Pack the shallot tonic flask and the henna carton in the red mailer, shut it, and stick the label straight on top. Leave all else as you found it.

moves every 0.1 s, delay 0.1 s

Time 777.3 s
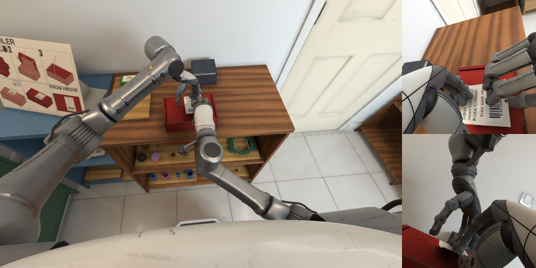C558 R491638365483564575504425566020t515530634i525566636m506567635r489567631e568645261 L482639377489597477424477440059t512487634i525410635m507414635r489411631e413605311

R501498494489500499500t500499500e500499509 Li500500501r499493501
R502497491486500498500t500499500e503497514 Lm499485503
R503496485486500498500t500499500e501498509 Li500501500m498485503
R506494484488500498500t501503500e499499503 Lm499485503r500494501
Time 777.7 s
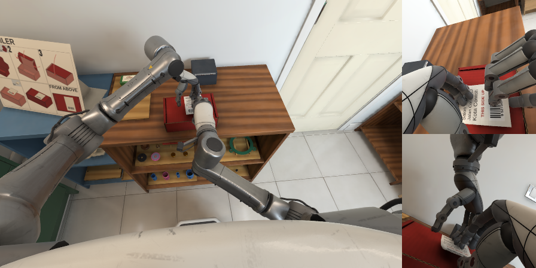C558 R492637362484575564502436577021t515530634i525567636m506567635r489568631e568644265 L482639377489597477424477440060t512487634i525409636m507413635r488410631e413605311

R512489483492500498500t501504500 L500508494m499484502
R521483485496500499500e506501488 L501508489i500501500
R532481491 L502508482r501496500
R540481496t500501500 L503507476m501486502r501498500
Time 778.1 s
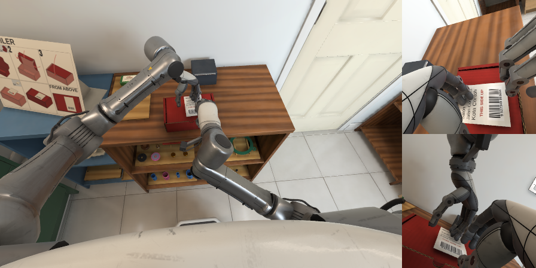C558 R498633355485581556501443582017t516533634i525567636m506567635r489568631e572644260 L482639375489597478424477439061t512487634i525411636m504409635r488407632e412606309

R544481499 L504507473m501489503r501501500
R543482500 L504507473m501492503r500504500
R535484500e529492501 L502508474m502495503r500505500
R525488500 L502509473m502498502
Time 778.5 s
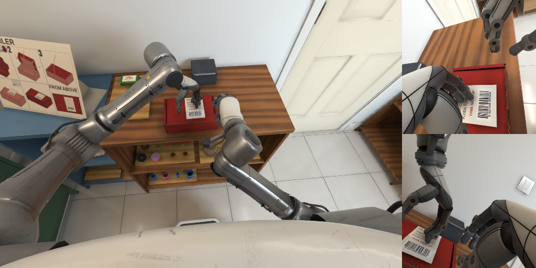C558 R515625354485581556501443582016t516534634i525567636m506567635r489568631e584641259 L484638366489597478424478439065t512487634i525411636m503402636r489408632e409610305

R513494500 L502509473m503501502
R505498500 L502509473m503503502
L501509477m504505502
L500509482m504505502
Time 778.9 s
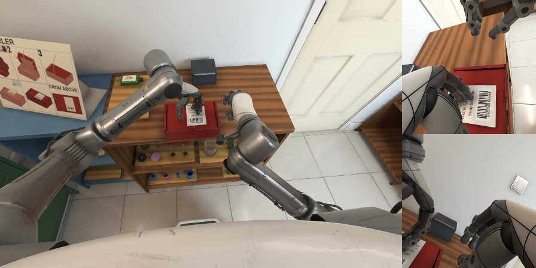C558 R520623354485581556501443582016t516534634i525567636m506567635r489568631e587640259 L485638357489597478424478439064t512488634i525411636m504404636r489410632e407614301

L499508488m504505502
Lm503503502
Lm502502502
hold
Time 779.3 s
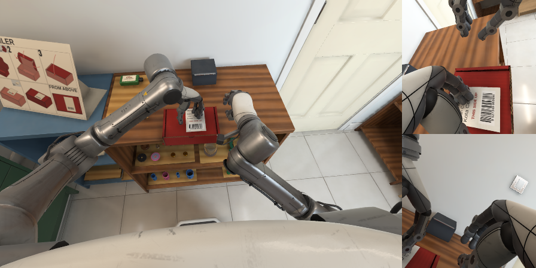C558 R520623354485581556501443582016t516534634i525567636m506567635r489568631e587640259 L485639354489597477424477439060t512488634i525411636m508412635r489410632e407614300

hold
Lm500498502
R499500499
R498500499
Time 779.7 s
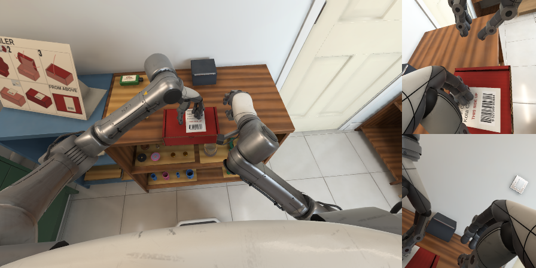C558 R520623354485581556501443582016t516534634i525567636m506567635r489568631e587640259 L485639354489597477424477439059t512487634i525411636m508413636r489410632e407614300

Lm499497502
hold
hold
R502498501t499497500i500504500m500504500r500503500 L497501497m499496502
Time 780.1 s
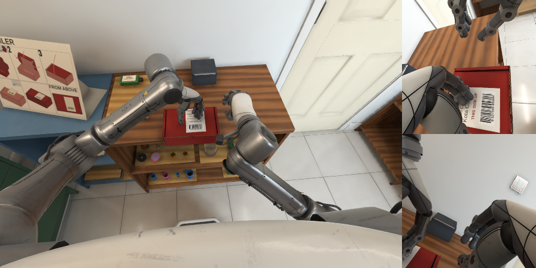C558 R520623354485581556501443582016t516534634i525567636m506567635r489568631e587640259 L486639354489597477424476440059t512487634i525411636m507413636r489410632e407614300

R505497501t499493500i500507500m500507500r500507500 L495494497
R509496502501500500500t499491500i500510500m500510500r500510500 L489483496m499497501
R513494501502500500500t498490500i500510500m500510500r500510500 L481473496m500499499
R515493501502500500500t499491500i500509500m500509500r500509500 L468468494m500502498
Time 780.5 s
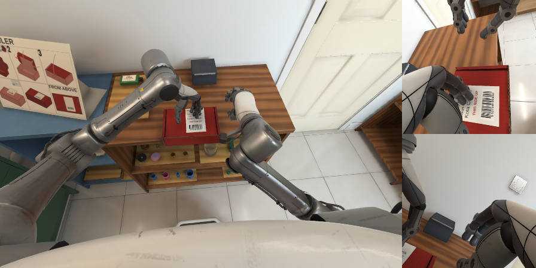C558 R523622355485581557501442582036t514525634i525577636m506577635r489578631e590639258 L481633352488596475424475440061t512487634i525411636m506409637r489410632e404611301

R516492502502500500500 L458469493
R516493503502500500500e516493499 L454472493
R514493503502500500500e515493499 L456475493e465483492
R511495502502500500500e511495499 L466481494e467478495
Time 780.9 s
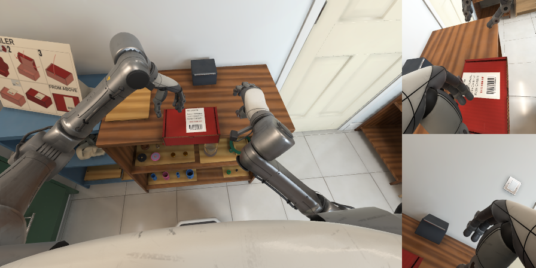C558 R530619357485579559501440580047t513519634i525583636m506583635r489583631e596637257 L464622350488596475424475440060t512487634i525411636m506411635r489410632e391606298

R508496501e506497499 L476486496e475481497
Re503499500 L488493498
hold
L500499499
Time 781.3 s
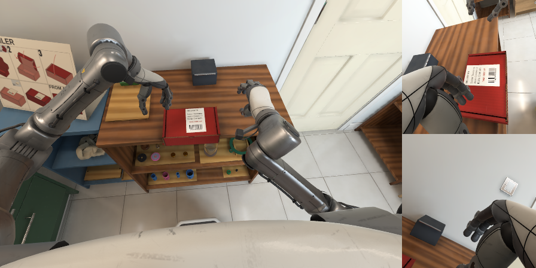C558 R532618357485579560501440580047t513519634i525583636m506583635r489583631e598636257 L458618349488596475424474440060t512487634i525411636m506411635r489410632e384601297

hold
R499500497t501504500i500498500m500498500r500498500
R494504491501500500500t501507500i500494500m500495500r500495500
R487510484502500499500t502510500i500491500m500492500r500492500
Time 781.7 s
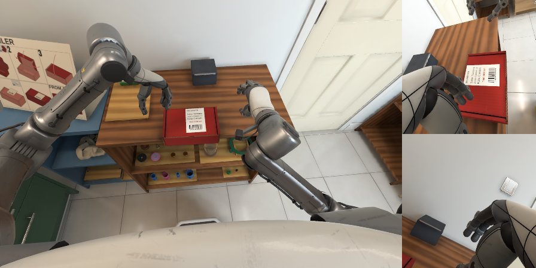C558 R531619356485578560501439580041t514523634i525580636m506580635r489581631e597637255 L458618349487596475424474440060t512487634i525411636m506411635r489410632e384601297

R479517474502501498500t502510500i500490500m500490500r500490500
R472521467503501498500t502511500i500490500m500489500r500489500e478512468
R469523464503500498500t501503500m500495500r500495500
R468524464503500498500t500503500i500494500m500495500r500495500
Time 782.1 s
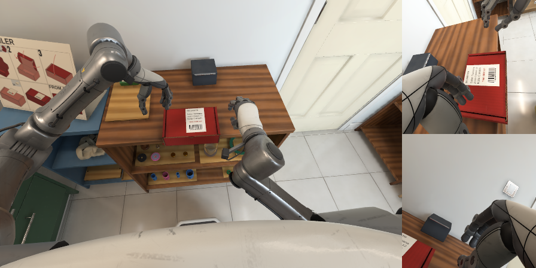C558 R521627344488576563500436577017t516534634i525568636m506568635r489569631e589641242 L458618349487596475424474440060t512487634i525411636m506411635r489410632e384601297

R468525465503500497500t500501499i499498499m500499499r500496500
R467526467503500497500t501508498i499496498m500497499e480504469
R466527469503500498500t500501500i500499500m500498500e482502476
R465528473502500498500t500501500i500499500m500499500e481502482
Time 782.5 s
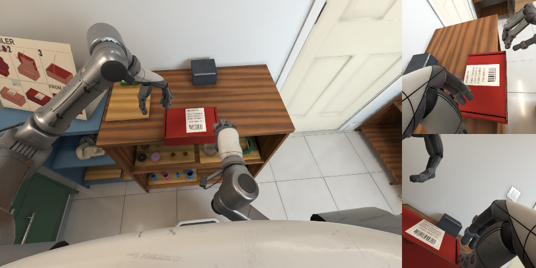C558 R507637331492574567498433574010t517539633i525564635m506566635r489565631e579643229 L458618350487596475424474440060t512487634i525411636m506411635r489410632e385601298

R463529482502500497500t500506498i499495499m500498499e478504493
R462529493503500497500t500498500i500501500m500501500
R466526504503499498500t500503499i500499500m500499500 L503502503500501500500
R472523511502499499500t500507498i500497499m500498500 L508504507
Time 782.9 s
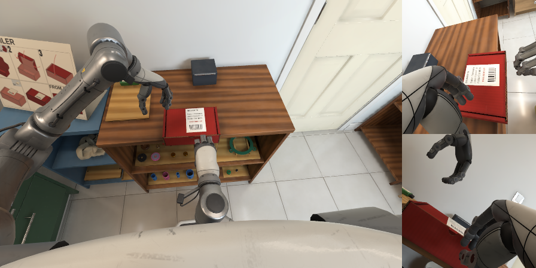C558 R492649327495571570496430571009t517539633i524563635m506565635r489565631e570645228 L458619350487596475424474441060t512487634i525411636m506411635r489410632e385601298

R484515515t501512496i499493498m500496499 L513506513500501500500
R494508516t500509497 L517507516501501500500
R499503517t498490503i501506502m500502501 L519509518501502500500
R500501518t498489504 L519509518
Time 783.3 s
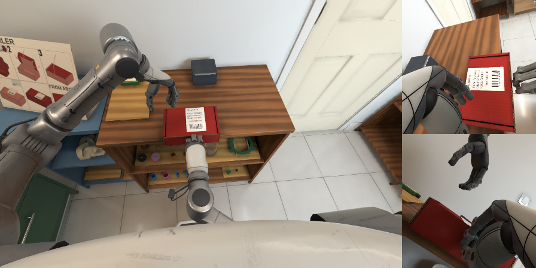C558 R488654334495570571495429570000t518545631i524560634m506561634r489565631e565646234 L464622357487596475423474442060t512487634i525411636m506411635r489410632e391601302

R499499520m500504502 L518509518500502500500
R499499521 L518509519
R499499521m500503501 L518509519501501500500
R499499520 L518509518501501500500
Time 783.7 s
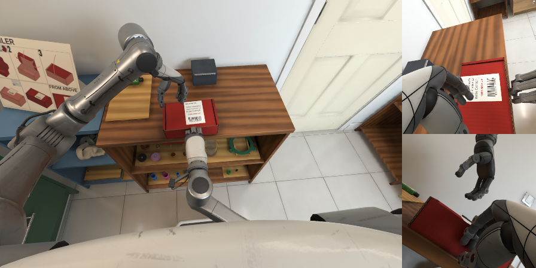C558 R487654343495571571495429571012t516536634i525565635m506565635r489565631e563647240 L472626365486596474422474444060t512487634i525411636m506411635r489410632e399600308

R499499520 L518508517501502500500
R499499520e496500519 L518508517
R500499517e497500517 L515507515501501500500
R500499512e498500512 L510505510
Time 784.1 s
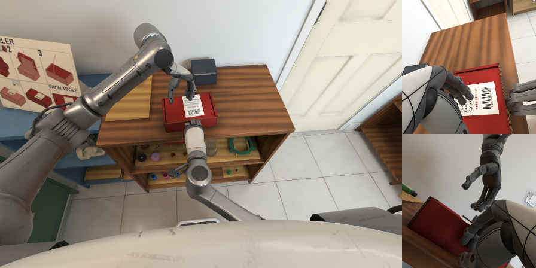C558 R486654351495571571495429571013t516536634i525565635m506566636r489565631e561647247 L479630372485596475420473446060t512487634i525411636m506411635r489410632e407599312

Rm501500500e498500507 L505502504
hold
R500499499
Rm500499500 L500499499
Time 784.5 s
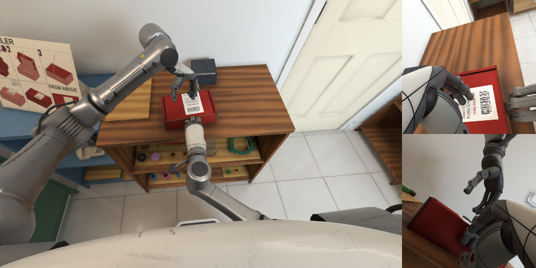C558 R486653352495571571495429570013t516536634i525565635m507566636r489565631e561647248 L480630373485596475420474446060t512487634i525411636m506411635r489410632e408599313

Rm499499500
hold
R501500499
hold
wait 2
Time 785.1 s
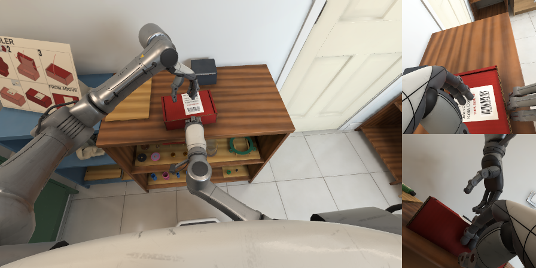C558 R486654353495571571495429570012t516536634i525565635m506565636r489565631e561647248 L480630373485596475420474446060t512487634i525411636m506411635r489410632e408599313

L501504500500497500500
L502509502500494500500
L503515503500491500500
L503517503501491500500
L502516500501494500500
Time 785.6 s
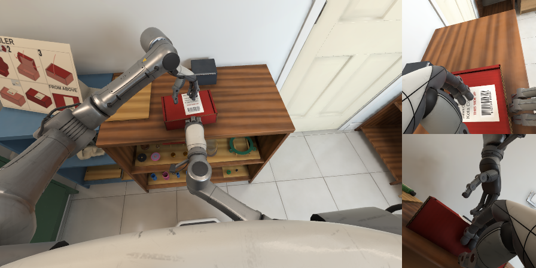C558 R486654353495571571495429571012t516536634i525565635m506565636r489565631e561647248 L481635374488596474426474438060t512487634i525411636m506411635r489410632e410602311

L501512496
L502507491
L503505486
L503504482
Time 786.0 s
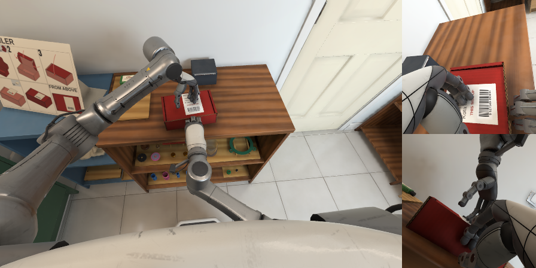C558 R486654353495571571495429570012t516536634i525565635m506565636r489565631e561647249 L482639373489596475428475435059t512487634i525411636m506412635r489411631e409605309

L503504480r500499500
L503504480m501498501
L503504481
L503504484
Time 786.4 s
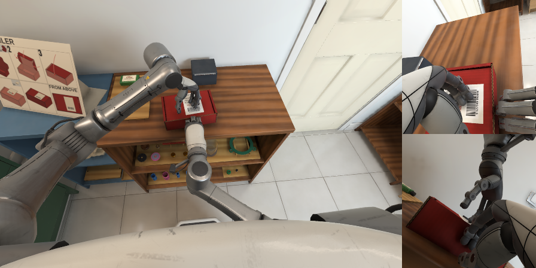C558 R486654353495571571495429570012t516536634i525565635m506565636r489565631e561647249 L483639366489596476428476435059t512487634i525411636m506413634r488411631e407608306

L502504487m501497502
hold
Lm500496502
hold
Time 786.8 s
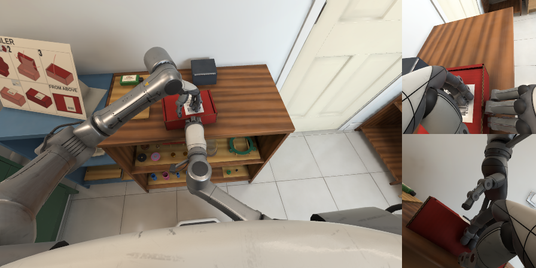C558 R486654353495571571495429570012t516536634i525565635m506565636r489565631e561647249 L484639363490596476428476435059t512487634i525411636m506413635r488411631e407609305

hold
Rt500497500i500503500m500503500r500503500 L501504495m501495502
R501499498t499494500i500507500m500507500r500507500 L501503493r501499500
R503498495t499491500i500509500m500509500r500510500 L501500491
R507495492t498490500i500510500m500511500r500510500 L501495490m501495502
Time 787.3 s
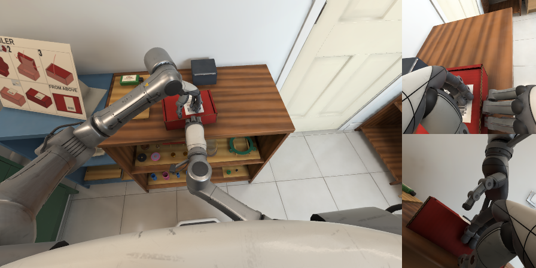C558 R487653352495571571495429571025t515530635i525571635m506571635r489572631e562647248 L484639361489596475428476435060t512487634i525411636m507412635r489410631e407610304

R514492490t498490500i500510500m500512500r500510500e515498497 L499486492m500495502
R521488489m500507500e522497497 L495476495m500498501r499501500
R530484494e526496496 L484472495m499503499
R537480499e528496496 L473474493
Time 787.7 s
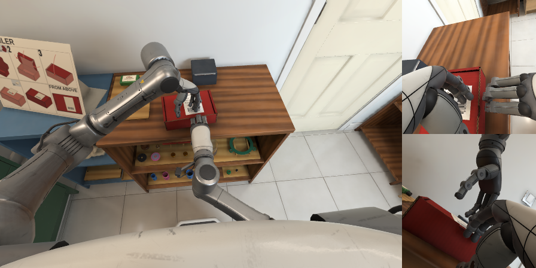C558 R495649348494571570495429571044t514521635i525581635m506582636r489582631e569646245 L481632359489596475428475435061t512487634i525411636m507408637r489411631e403607305

R541478503e530495498 L464476491
R541477505e530493500 L459477491m500501499
R540476509e529492504 L458478490
R539476512e528491508 L460479490
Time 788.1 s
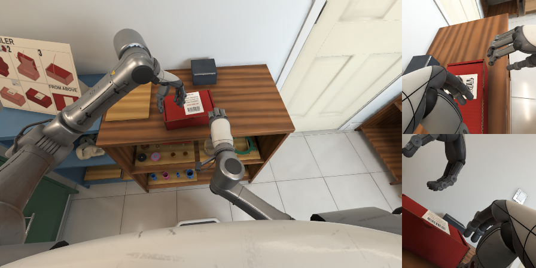C558 R512640351494571570495429571045t514520635i525581635m506582636r489582631e583643245 L465622356489596475428475435060t512487634i525411636m506411635r488411631e391603301

R538475514e528490511 L467483492
R536475514e527489513 L476487495
R529480511 L488493497
R521486507
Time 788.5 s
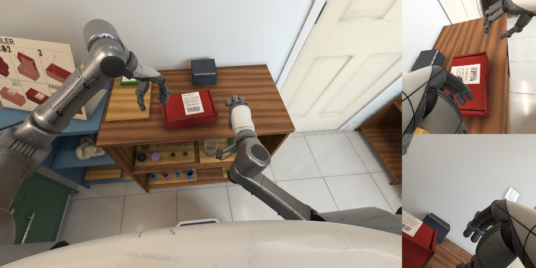C558 R526630357494571570495429571045t514520635i525581635m506582636r489582631e594639249 L455617353489596475428475436060t512487634i525411636m506411635r488411631e384600298

R511492503 L500499499
hold
hold
hold
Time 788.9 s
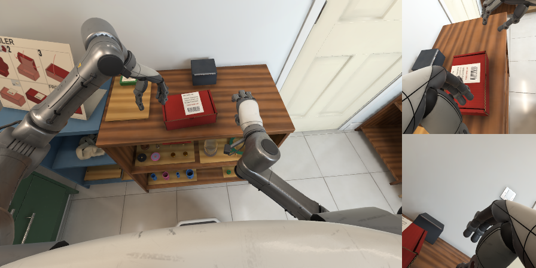C558 R529628358494571571495429571045t514520635i525581635m506582636r489582631e596638250 L455617353489596474428474436060t512487634i525411636m506411635r488411631e384600298

hold
hold
hold
hold
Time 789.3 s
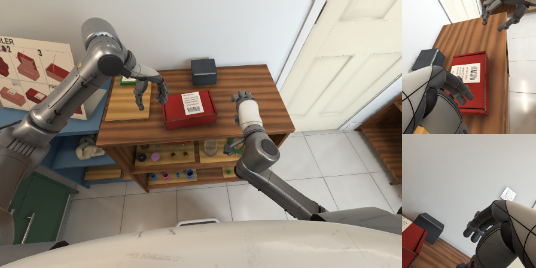C558 R529628358495571571495429571045t514520635i525581635m506582636r489582631e596638250 L455617353489596474428474436060t512487634i525411636m506411635r488411631e384600298

hold
hold
hold
hold
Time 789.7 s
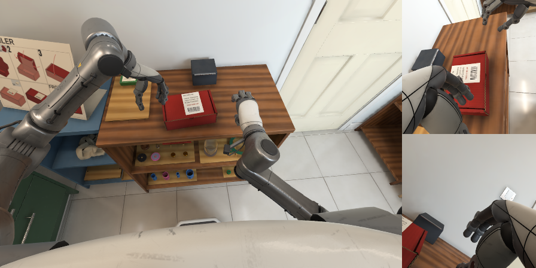C558 R529629358495571571495429570045t514520635i525581635m506582636r489582631e596638250 L455617353489596474428474436060t512487634i525411636m506411635r488411631e384600298

done
